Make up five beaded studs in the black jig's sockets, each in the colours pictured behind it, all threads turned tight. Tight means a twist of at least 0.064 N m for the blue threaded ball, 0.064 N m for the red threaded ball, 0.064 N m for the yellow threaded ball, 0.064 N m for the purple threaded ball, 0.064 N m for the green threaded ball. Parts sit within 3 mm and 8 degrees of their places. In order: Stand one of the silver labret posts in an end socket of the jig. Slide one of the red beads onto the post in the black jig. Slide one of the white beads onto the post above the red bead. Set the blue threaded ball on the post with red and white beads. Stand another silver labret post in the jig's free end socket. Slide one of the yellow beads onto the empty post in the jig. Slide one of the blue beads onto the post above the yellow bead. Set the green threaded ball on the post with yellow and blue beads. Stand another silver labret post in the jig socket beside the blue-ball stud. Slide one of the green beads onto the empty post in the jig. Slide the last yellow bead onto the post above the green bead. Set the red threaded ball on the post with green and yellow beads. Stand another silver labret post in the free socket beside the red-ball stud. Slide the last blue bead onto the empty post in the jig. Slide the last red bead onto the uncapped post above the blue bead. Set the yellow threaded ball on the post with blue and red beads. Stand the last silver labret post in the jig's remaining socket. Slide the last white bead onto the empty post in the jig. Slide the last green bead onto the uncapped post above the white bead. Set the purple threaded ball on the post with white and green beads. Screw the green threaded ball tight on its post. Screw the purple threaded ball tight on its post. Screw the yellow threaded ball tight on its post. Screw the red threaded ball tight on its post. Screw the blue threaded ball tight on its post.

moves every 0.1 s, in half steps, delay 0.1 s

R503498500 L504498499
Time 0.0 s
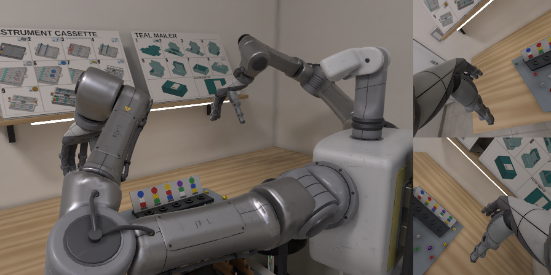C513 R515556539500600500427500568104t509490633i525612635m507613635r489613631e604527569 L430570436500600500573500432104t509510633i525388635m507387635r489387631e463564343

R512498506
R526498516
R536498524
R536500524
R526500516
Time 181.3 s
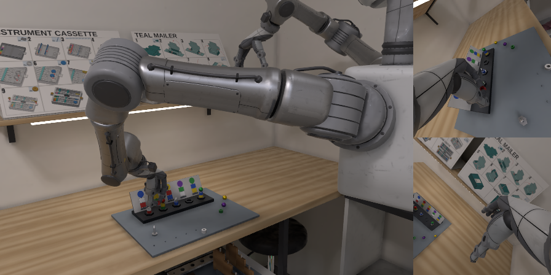C513 R537516545500600500427500568104t509490633i525612635m507613635r489613631e626489573 L460612493501600501462501408000t518460622i519434623m507453572r489456564e462511402

L556500580501456502500
L545506561501466502500
L530510540501476502500
L515508519501488502500
hold
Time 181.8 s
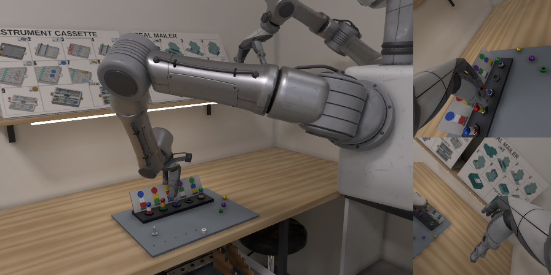C513 R537516545500600500427500568104t509490633i525612635m507613635r489613631e626489573 L471614510500600501492501400000t518460622i519434623m507452570r489455562e464507416

hold
L500500497
hold
L502500499
L502502499
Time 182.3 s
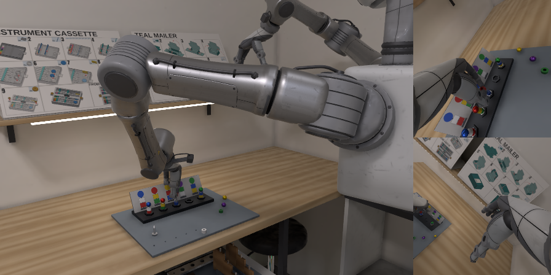C513 R536516545500600500427500568104t509490633i525612635m507613635r489613631e626489573 L471614510500600501493501400000t518460622i519434623m507452570r489455562e464508417

L502506499
L500510497
L502512499
L502514499
L502514499
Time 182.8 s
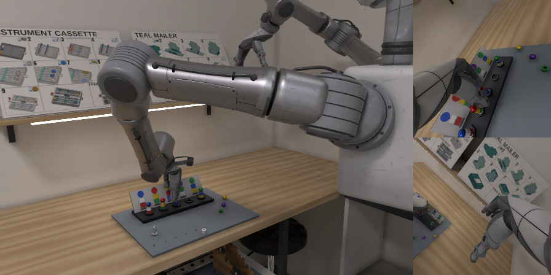C513 R536516545500600500427500568104t509490633i525612635m507613635r489613631e626489573 L471617510500600501493501400000t518460622i519434623m507452570r489455562e463510417

L502512499
L502506499
L502504499
hold
hold
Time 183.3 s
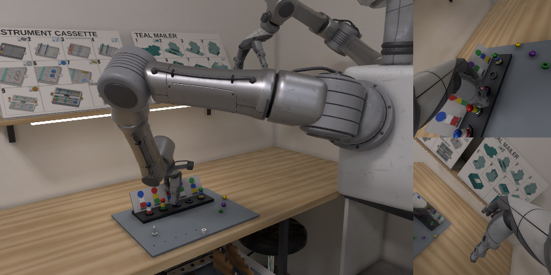C513 R537516545500600500427500568104t509490633i525612635m507613635r489613631e626489573 L471620510500600501493501400000t518460622i519435623m507452570r489455562e463513417

hold
Lt500498499i500502499
Lt500499500i500501500
Lt500501500i500499500
Lt500501500
Lt500501500i500499500
Lt500502500i500499500
Lt499506500i499495500m500500501
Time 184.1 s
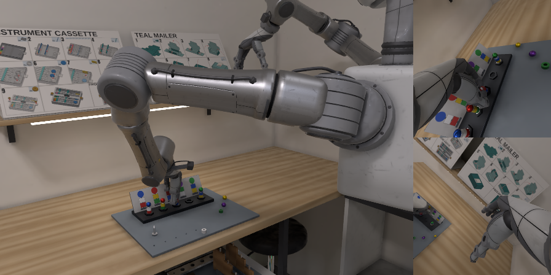C513 R537516545500600500427500568104t509490633i525612635m507613635r489613631e626489573 L471620510500600501493501400003t518461622i519433623m507452570r489455562e463513417

Lt499508500i499494500m500501505r500501504
L502496499i499496500m500500506r500501506
Li500499500m500500506r500501506
Li500502500m500500505r500501505
Lm500501504
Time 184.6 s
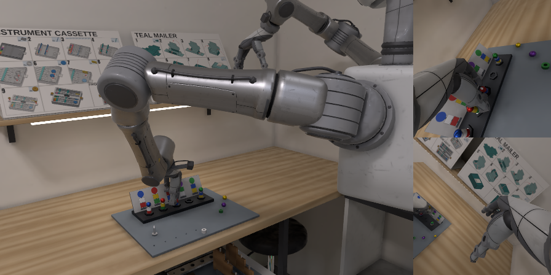C513 R537516545500600500427500568104t509490633i525612635m507613635r489613631e626489573 L471619510500600501493501400013t516469622i518428623m507452577r489456568e463513417

L507484500500490500500r500500502
L515458504500472500500
L538446515500452500500
L564454528500436500500
L581472536500428500500e519496569
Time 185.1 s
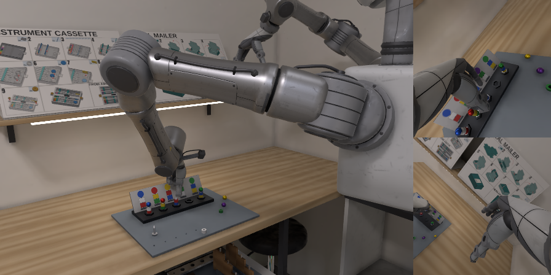C513 R536516545500600500427500568104t509490633i525612635m507613635r489613631e626489573 L476612512500600502518502402012t516469622i518429623m507453580r489457571e465506420

L590488537498426501500e519526582
L590498535498424501500e534524608
L591502536498424501500e555516630
L592506538500426503500e568520635
L592514538500426503500e579530633
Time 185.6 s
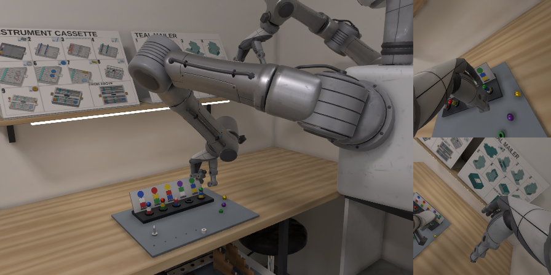C513 R536516545500600500427500568104t509490633i525612635m507613635r489613631e626489573 L498609522500600501576501435012t516469622i518429623m507453580r489457571e473507443

L578524531500432503500e578538614
L550536519498448501500
L526532509500466500500
L510516500
hold
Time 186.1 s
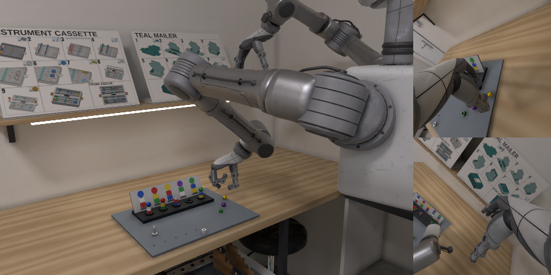C513 R537516546500600500427500568104t509490633i525612635m507613635r489613631e626489573 L512617528499600501597501478012t516469622i518429623m507453580r489457571e489516468

hold
hold
L502510499498500501500
L502522499
L499530498
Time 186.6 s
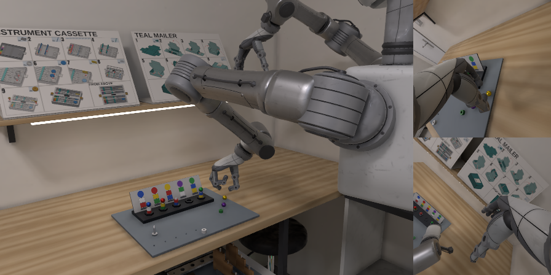C513 R537516546500600500427500568104t509490633i525612635m507613635r489613631e626489573 L513618528498600500597502477012t516469622i518429623m507453580r489457571e489517468

L498530497
L499526496
L502520496
L502512499
L500506497
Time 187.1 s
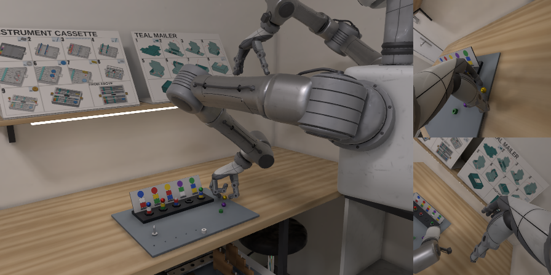C513 R537516545500600500427500568104t509490633i525612635m507613635r489613631e626489573 L512625528498600500597502478012t516469622i518429623m507453580r489457571e490523469

hold
hold
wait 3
L498498497e501494502
hold
hold
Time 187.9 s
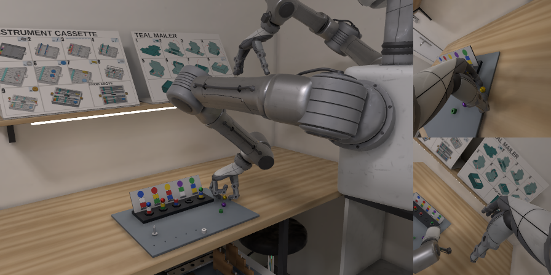C513 R537516546500600500427500568104t509490633i525612635m507613635r489613631e626489573 L512626528498600500597502478012t516469622i518429623m507453580r489457571e490524469

hold
hold
Lt500498500i500501500
Lt501495500i501504500
hold
Lt501495500i501505500
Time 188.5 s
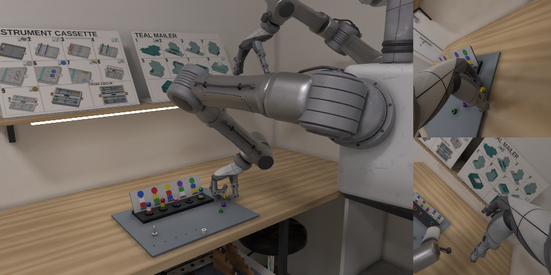C513 R537516546500600500427500568104t509490633i525612635m507613635r489613631e626488573 L512626528498600500597502477008t517467622i518431623m507453580r489457571e490523469

Lt501495500i500504500
Lt501495500i500504500
Lt500499500i500501500
Lt500497498i500503498m500500499r500500499
L500496497t500496498i501505498m500500496r500500497
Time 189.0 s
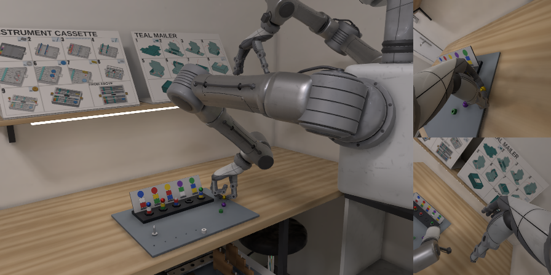C513 R537516546500600500427500568104t509490633i525612635m507613635r489613631e626488573 L512626528498600500597502477003t517463623i519434624m507453580r489457571e490523470

L500472497t501495498i501506498
L494446495500498500500t500495499m500500496r500500497
L469436483500492500500t500495499m500500497r500500497
L443442471500488500500t500495499m500500497r500500497e469456459
L422460462500486500500t500495498m500500497r500500497e462466449
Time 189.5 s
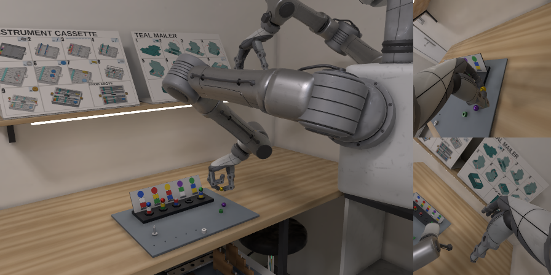C513 R537516546500600500427500568104t509490633i525612635m507613635r489613631e626488573 L508615526498600500598502481002t518462622i519436624m507453574r489456566e487517466

L413482456500486500500e458482444
L407494455500486500500t500495498m500499497r500499498e462488446
L407498455500484500500
L409498457498484501500
L414502458498486501500t500495499r500499499
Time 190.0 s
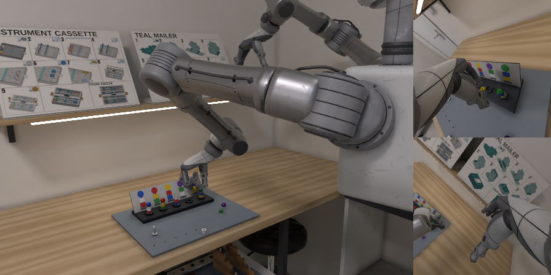C513 R537516545500600500427500568104t509490633i525612635m507613635r489613631e626489573 L482612515498600500600502496002t518462622i519436624m507452570r489456563e475511449

L435506467500490500500e479502463
L458510478501494502500
L480506489501496502500
L495502496
hold
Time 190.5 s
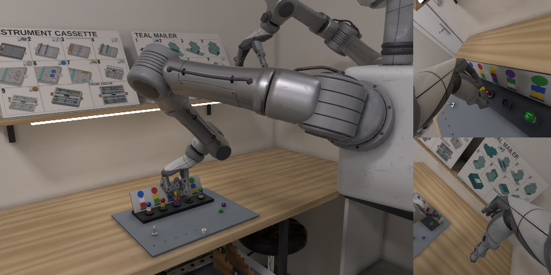C513 R537516545500600500427500568104t509490633i525612635m507613635r489613631e626489573 L471614510498600500600502502002t518462622i519436624m507452570r489455562e472511443

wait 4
L502498499
hold
hold
L502498499
hold
hold
L500502497
L502504496
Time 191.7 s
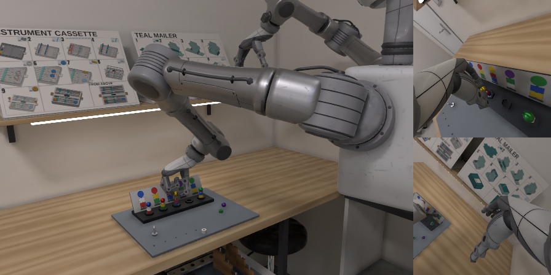C513 R537516545500600500427500568104t509490633i525612635m507613635r489613631e626489573 L471614510498600500600502502002t518462622i519436624m507452570r489455562e472511443

L502506496
L500506497
L500506497
L500504497
L500504497
